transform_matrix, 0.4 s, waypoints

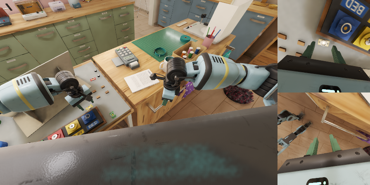R 376 -195 122, 0 0 -100, 91 -42 0, 38. L 453 242 56, 1 0 -100, -64 76 -1, 56. Base. Head -9 54. Camera 105 -11 599, 58 -9 -81, -16 -99 0
right matrix: 0.417 0.909 -0.002 0.376 0.909 -0.417 0.004 -0.195 0.003 -0.004 -1.000 0.122; gripper: 0.038
left matrix: -0.764 -0.645 0.014 0.453 -0.645 0.764 -0.002 0.242 -0.009 -0.010 -1.000 0.056; gripper: 0.056
base: 0.000 0.000 0.000
head: -0.157 0.944

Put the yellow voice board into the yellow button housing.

left matrix: -0.764 -0.645 0.015 0.453 -0.645 0.764 -0.002 0.241 -0.010 -0.011 -1.000 0.031
